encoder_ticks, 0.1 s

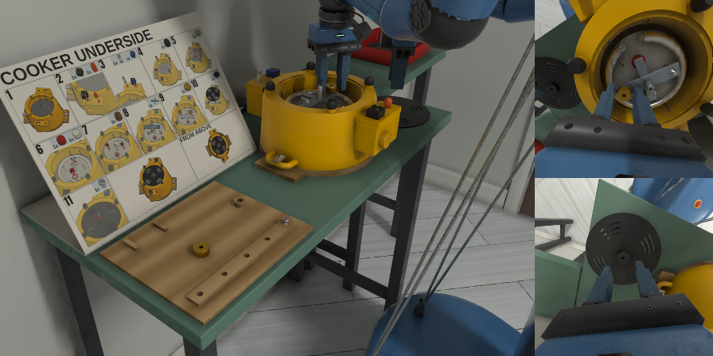R joints 18 -17 109 0 -92 -37, 320 -292 75, 0 0 -100, -34 94 0, 42. L joints -43 16 81 0 -97 -4, 411 -96 120, 0 0 -100, 74 67 0, 33. Torso joints 785. Base. Camera 88 840 520, 38 -75 -54, -89 -45 0
2248,1860,3285,2047,1001,1623,42,1554,2229,2969,2045,947,2001,33,785,0,0,2048

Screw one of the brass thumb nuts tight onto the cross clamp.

2248,1860,3285,2047,1001,1623,42,1554,2230,2966,2046,947,2331,33,785,0,0,2048
